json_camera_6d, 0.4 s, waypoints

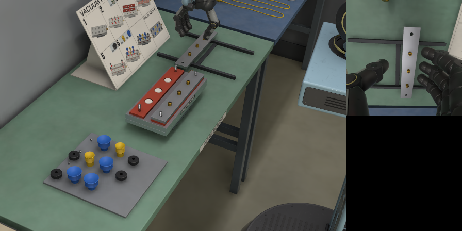R 83 -306 2027, -8 78 62, -89 -33 30, 59, tips 0 -42 176, 30 40 178, 0 40 178, -30 40 178. Base. Camera 1144, 5 -78 -62
{"arm": {"position": [0.083, -0.306, 2.027], "rotation": [-0.441, 0.534, -0.721, -0.894, -0.330, 0.303], "gripper": 0.059, "thumb": [0.000, -0.042, 0.176], "index": [0.030, 0.040, 0.178], "middle": [0.000, 0.040, 0.178], "ring": [-0.030, 0.040, 0.178]}, "base": [0.000, 0.000, 0.000]}

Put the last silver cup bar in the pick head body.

{"arm": {"position": [0.095, -0.317, 2.116], "rotation": [-0.442, 0.537, -0.719, -0.893, -0.334, 0.301], "gripper": 0.059, "thumb": [0.000, -0.043, 0.176], "index": [0.030, 0.040, 0.178], "middle": [0.000, 0.040, 0.178], "ring": [-0.030, 0.040, 0.178]}, "base": [0.000, 0.000, 0.000]}
